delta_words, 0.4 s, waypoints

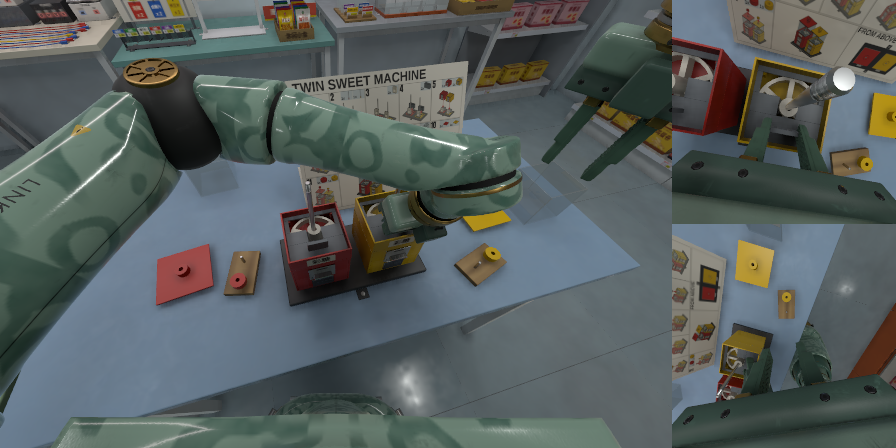R 289 195 238, 0 100 0, 71 0 -71, 34. L 114 358 258, -10 92 37, 97 0 24, 35. Base. Head 0 54. Camera 498, 0 81 59, 100 0 0

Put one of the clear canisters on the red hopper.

L left 11 up 153 away 4 ccw 2 open 11 B500500500
